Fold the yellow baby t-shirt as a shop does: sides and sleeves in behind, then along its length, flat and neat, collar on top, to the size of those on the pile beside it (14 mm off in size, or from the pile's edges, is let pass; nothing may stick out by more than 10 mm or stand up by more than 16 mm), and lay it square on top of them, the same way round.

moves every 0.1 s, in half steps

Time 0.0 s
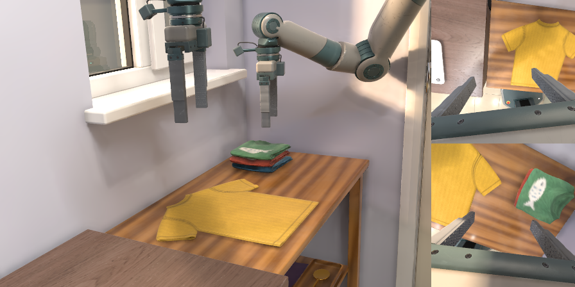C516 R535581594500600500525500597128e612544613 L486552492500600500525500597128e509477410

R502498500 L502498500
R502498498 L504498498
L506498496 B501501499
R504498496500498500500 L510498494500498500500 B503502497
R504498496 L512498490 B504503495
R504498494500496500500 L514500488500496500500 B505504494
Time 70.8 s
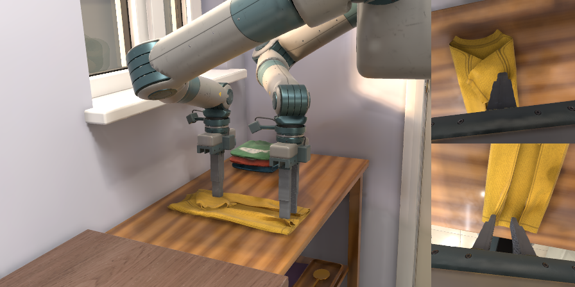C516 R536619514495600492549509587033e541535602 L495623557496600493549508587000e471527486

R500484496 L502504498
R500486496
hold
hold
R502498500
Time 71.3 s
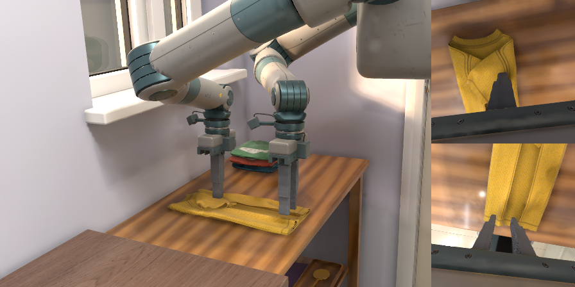C516 R536617514496600494549507587033e539534600 L495623557496600493549508587000e471528486

R502498500
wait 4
R500498498 L500500498
hold
hold
hold
L502502498
L502504498
hold
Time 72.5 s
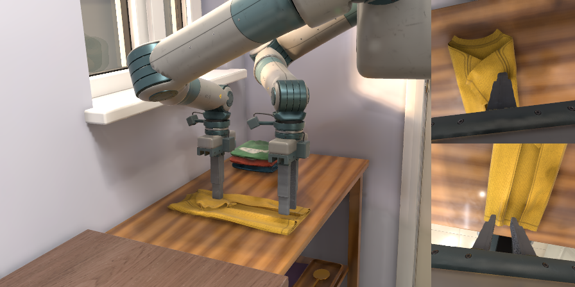C516 R536617514496600494549507587033e539534600 L495624556496600493549508587000e471528486

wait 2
R502496500502496500500 L500496498
R504494502502492500500 L500492498
R506490506500488500500 L502486498500502500500
R508488508500484500500e494476512 L502482498500502500510
R508488510500482502500e494474512 L502478498502502500506
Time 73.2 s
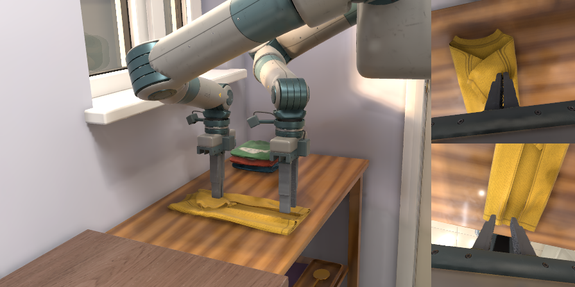C516 R536616514496600494545507589033e538532601 L495623556496600493549508587003e471527486

R508486510500478502500 L502476498502504498500
R508486510500476502500 L502476496502504498500
R510486510500474502500 L504476494502506498506
R510486512500472502500 L504476494502506498500
R510488514500470502500 L504476492502508498503
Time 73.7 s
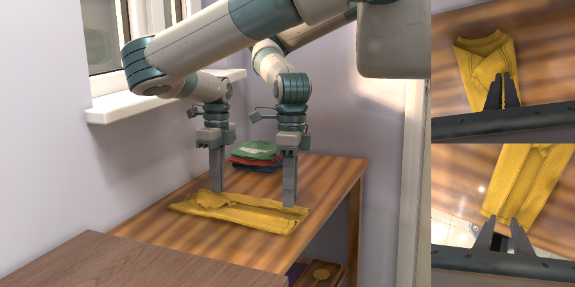C516 R538613517496600493527508596033e537527603 L495618556497600494552506585006e469524484

R510490514500466504500 L506478490502510498500
R510492516500464504500 L506478484504514498500
R511494518500462504500e496464516 L507478472504518496500
R513496520500460504500 L505478460506524496505
R513494520500456506500 L508480444506530494500
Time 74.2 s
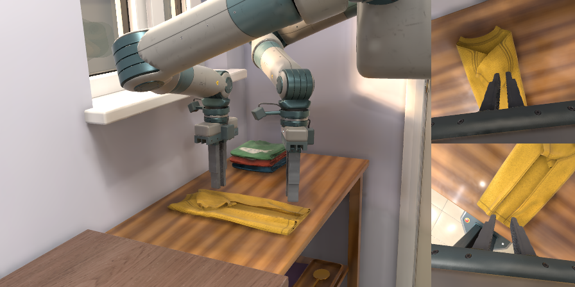C516 R540612520495600492505508600033e536521606 L496614553498600497560504580013e465522479

R515496520500454506500 L510480434506536494504
R515494520500454506500 L512480424506540494500
R515496522500454506500 L514482418508544496503
R513496520500454506500e496458514 L518484416508546496500
R511498520500454506500e496458512 L524486417508548496503
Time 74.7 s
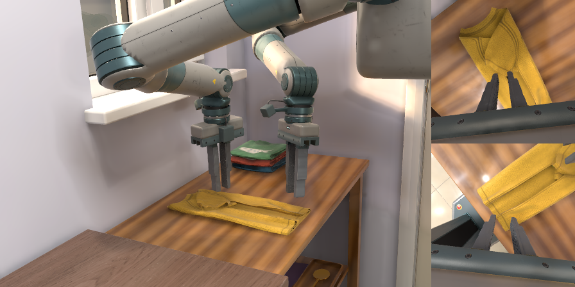C516 R542611525494599490472508596033e537514610 L498610539501600503579498561020e459518463

R512498516502456506500e502476514 L528488423508550498500
R508498514502458506500e513494518 L532490431508548498500
R506498508502462506500e510498512 L538492445506548500500
R504498506502466504500e502490506 L543494457506544500503
R504500502502468504500e502496504 L547498467504544500500
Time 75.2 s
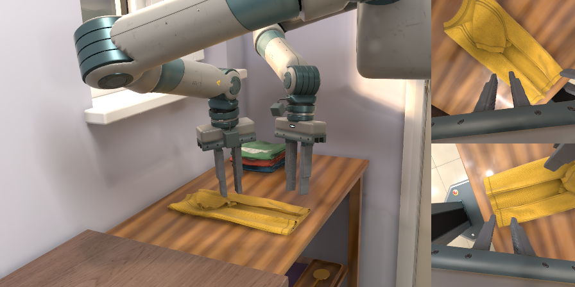C516 R544611528493599488442505581033e537511612 L505608524504600508596494527026e457515452

R502502502502470504500e510506508 L549502469504542500500
R502504500502472504500 L549504473504542502500
R502504502502474504500 L551506473504540502500
R502506500502474502500e500500500 L551508473506540502500
R502506500502476502500 L549510473506538502503
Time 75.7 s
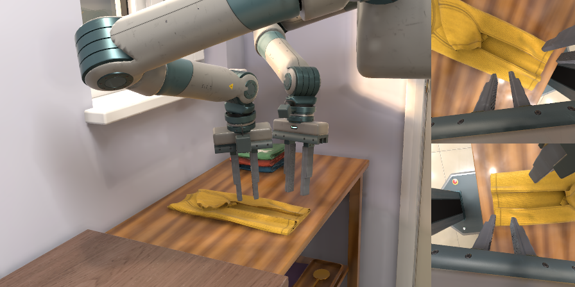C516 R544612528493599488427503568033e538512613 L514609518505599510600495498026e457516452

R502508500502478502500e508512504 L547510473504536502500
R500508500502480504497e510514506 L547512475504536502500
R502508500502482502500e508512504 L545512477504534502500
R502508500502484502500 L545514477504532502500
R502508500502486502500 L541514479502530502500
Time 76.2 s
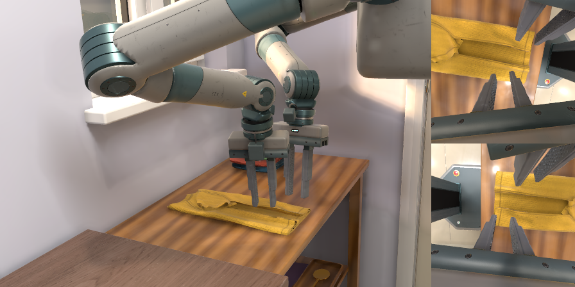C516 R544614528493599488418501557030e539514613 L523612513507599512596497473029e458519453

R500508500500488502500e508508506 L539514479502528502500
R500506500500490502500e516516512 L535512481502526504500
R502506502500492502500e520520513 L532510483502524504500
R502506500500492502500e512514506 L530508487502520502500
Re506508502 L526508489502518502500
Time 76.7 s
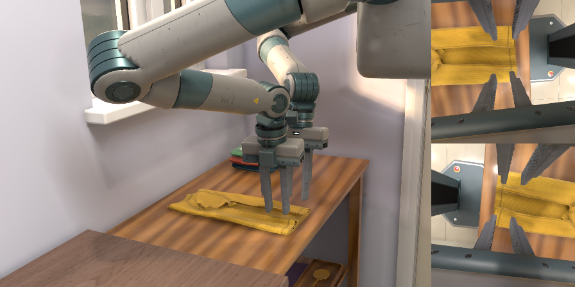C516 R543615528493599488414500551030e541517614 L530615509507599512590499457029e460522456

L516506490
L508504494
R502500500
hold
R502500500
hold
